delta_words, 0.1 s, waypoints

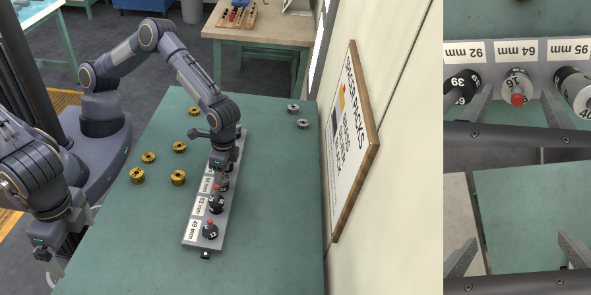R -295 604 368, 0 100 0, 19 0 98, 110. L 7 737 691, 0 100 0, 30 0 95, 64. Base. Camera 1666, 0 67 74, 100 -1 0

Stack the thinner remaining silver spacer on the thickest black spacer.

R away 1 tipaway 0 L up 28 tipaway 0 B500500500
